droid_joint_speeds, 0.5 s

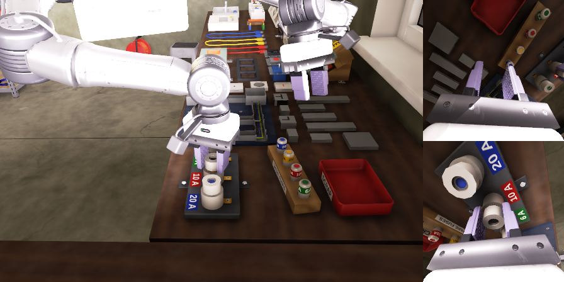R joints 79 2 -95 72 -99 81 -68, 544 74 62, 0 0 -100, -65 -76 0, 33. L joints 52 55 -48 118 -122 97 58, 505 305 158, 32 5 -95, 15 -99 0, 37. Torso joints 304. Base. Camera 1066 -76 454, -81 23 -53, 30 95 -4

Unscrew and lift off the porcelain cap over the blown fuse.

[0.05, 0.00, -0.07, 0.00, 0.07, -0.05, -1.94, 1.00, 0.00, 0.00, 0.00, 0.00, 0.00, 0.00, 0.00, 0.60, 0.000, 0.000, 0.000, 0.000]
